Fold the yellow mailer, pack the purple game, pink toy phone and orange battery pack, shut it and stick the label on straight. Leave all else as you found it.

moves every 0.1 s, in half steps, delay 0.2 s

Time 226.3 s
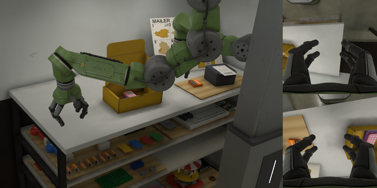C527 R555680656500600499413500451075t519455646i518546646m482546646r482454646e611624603 L446682551503596527415517451059t519537646i518462646m482462646r482538646e521626534

R571498577502510499500
R571498577502510499500
R571498577501510497500
R567498573501510497500
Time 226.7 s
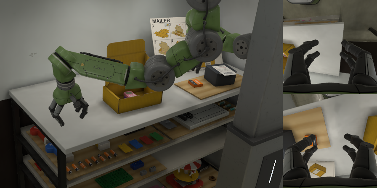C527 R570680673499600500409499458075t519455646i518546646m482546646r482454646e614623609 L445682552503596527415517451059t519537646i518462646m482462646r482538646e521626534

R560498567502510499500
R544500548502508499500
R521498521
hold
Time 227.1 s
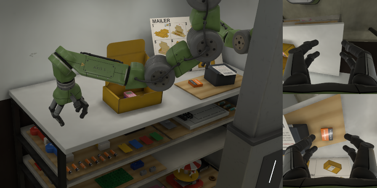C527 R583680687500600499407500464075t519455646i518546646m482546646r482454646e615622617 L446681552503596527415517451059t519537646i518462646m482462646r482538646e521626534

hold
hold
hold
hold
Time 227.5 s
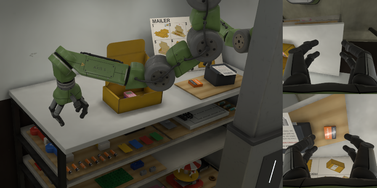C527 R583680688501600500407501464075t519455646i518546646m482546646r482454646e615622617 L446682551503596527415517451059t519537646i518462646m482462646r482538646e521626534

R500502500
hold
hold
hold
